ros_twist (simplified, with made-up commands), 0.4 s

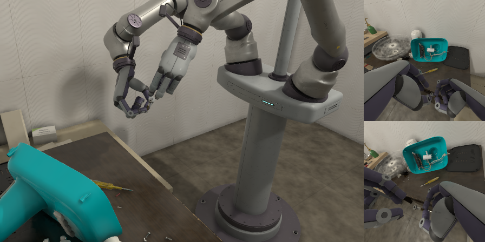R 667 51 878, -40 71 -58, 90 18 -40, 0, tips 17 42 113, 24 57 113, 6 33 88, -11 29 78. L 660 72 960, 11 -43 -90, -75 -63 21, 18, tips 16 -34 136, 24 -69 138, 5 -69 138, -11 -31 88. Camera 1171 747 1340, -58 -65 -49, -76 65 5

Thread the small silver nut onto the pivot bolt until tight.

right_twist: {linear: {x: -0.094, y: -0.024, z: 0.030}, angular: {x: 0.20, y: 0.24, z: 0.31}}
right_gripper: {position: 0.000}
right_thumb: {thumb_x: 0.000, thumb_y: 0.000, thumb_z: 0.000}
right_index: {index_x: 0.000, index_y: 0.001, index_z: 0.003}
right_middle: {middle_x: 0.000, middle_y: 0.001, middle_z: 0.003}
right_ring: {ring_x: 0.000, ring_y: 0.000, ring_z: 0.003}
left_twist: {linear: {x: -0.074, y: -0.050, z: 0.020}, angular: {x: 0.39, y: -0.04, z: -0.46}}
left_gripper: {position: 0.018}
left_thumb: {thumb_x: 0.000, thumb_y: 0.000, thumb_z: 0.000}
left_index: {index_x: 0.000, index_y: 0.000, index_z: 0.000}
left_middle: {middle_x: 0.000, middle_y: 0.000, middle_z: 0.000}
left_ring: {ring_x: 0.000, ring_y: 0.000, ring_z: 0.000}
